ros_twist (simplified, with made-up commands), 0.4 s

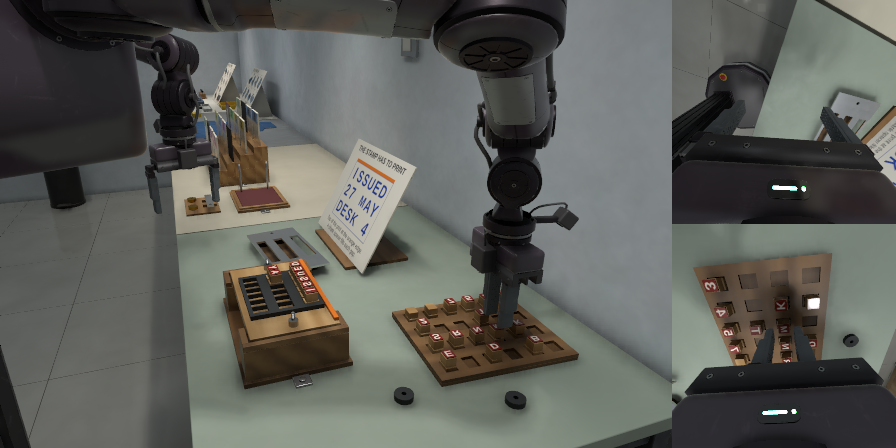R 517 -348 814, 0 0 -100, -46 -89 0, 28. L 330 256 891, 0 0 -100, 99 -13 0, 110. Base. Camera -87 -661 1203, 63 69 -36, 74 -67 -1

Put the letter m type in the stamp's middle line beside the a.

right_twist: {linear: {x: -0.002, y: 0.002, z: -0.048}, angular: {x: 0.00, y: 0.00, z: 0.00}}
right_gripper: {position: 0.028}
left_twist: {linear: {x: 0.000, y: 0.000, z: 0.000}, angular: {x: 0.00, y: 0.00, z: 0.00}}
left_gripper: {position: 0.110}
cmd_vel: {linear: {x: 0.000, y: 0.000}, angular: {z: 0.000}}
